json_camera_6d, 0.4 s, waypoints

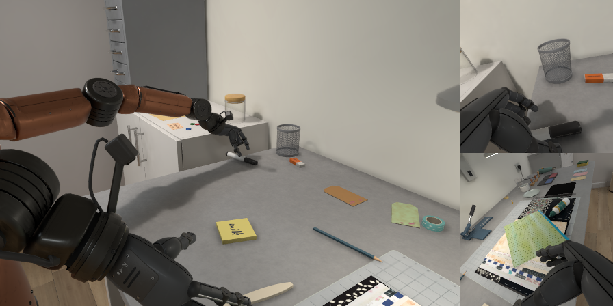R -19 131 388, 54 20 82, 60 59 -54, 81, tips 13 -10 103, 18 89 104, 3 90 105, -11 90 102. L 45 -10 1169, 48 87 9, -43 32 -84, 38, tips 13 -5 105, 12 -74 105, 5 -37 62, -9 -34 55. Camera 454, -1 -93 -36
{"right": {"position": [-0.019, 0.131, 0.388], "rotation": [0.587, -0.785, -0.200, 0.602, 0.588, -0.541], "gripper": 0.081, "thumb": [0.013, -0.010, 0.103], "index": [0.018, 0.089, 0.104], "middle": [0.003, 0.090, 0.105], "ring": [-0.011, 0.090, 0.102]}, "left": {"position": [0.045, -0.010, 1.169], "rotation": [0.761, -0.368, -0.534, -0.434, 0.322, -0.841], "gripper": 0.038, "thumb": [0.013, -0.005, 0.105], "index": [0.012, -0.074, 0.105], "middle": [0.005, -0.037, 0.062], "ring": [-0.009, -0.034, 0.055]}}

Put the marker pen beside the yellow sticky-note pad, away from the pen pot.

{"right": {"position": [-0.019, 0.131, 0.388], "rotation": [0.586, -0.785, -0.200, 0.601, 0.587, -0.542], "gripper": 0.081, "thumb": [0.013, -0.010, 0.103], "index": [0.018, 0.089, 0.104], "middle": [0.003, 0.090, 0.105], "ring": [-0.011, 0.090, 0.102]}, "left": {"position": [0.045, -0.008, 1.170], "rotation": [0.761, -0.368, -0.534, -0.434, 0.322, -0.841], "gripper": 0.033, "thumb": [0.013, -0.009, 0.105], "index": [0.012, -0.068, 0.105], "middle": [0.005, -0.037, 0.062], "ring": [-0.009, -0.034, 0.055]}}
